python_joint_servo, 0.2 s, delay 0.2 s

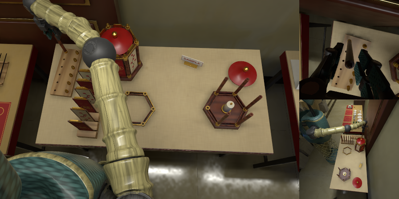R joints 91 -22 67 41 108 75 57, 798 397 199, 0 0 -100, 6 -100 0, 36. Torso joints 781. Base. Camera 157 -255 1252, 33 8 -94, 19 -98 -1
arm.servo_j([1.584, -0.386, 1.166, 0.719, 1.894, 1.312, 1.001])
arm.gripper.move(0.036)
torso.move(0.781)
base.move(0.000, 0.000, 0.000)

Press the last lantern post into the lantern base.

arm.servo_j([1.570, -0.387, 1.156, 0.719, 1.881, 1.294, 1.003])
